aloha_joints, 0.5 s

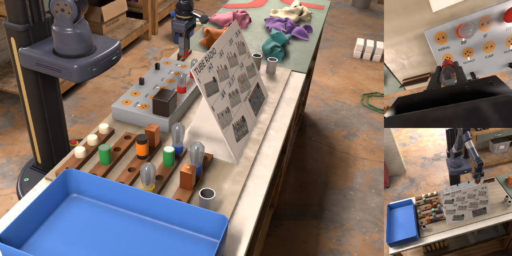R joints -20 33 95 0 51 14, 453 146 133, 0 1 -100, 11 -99 0, 31. Torso joints 513. Base. Camera 1097 -1101 750, -36 74 -57, 89 46 4
[-0.351, 0.576, 1.666, 0.006, 0.895, 0.241, 0.28, 0.513, 0.000, 0.000, 0.000]

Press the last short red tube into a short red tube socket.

[-0.353, 0.647, 1.688, 0.006, 0.800, 0.242, 0.00, 0.513, 0.000, 0.000, 0.000]
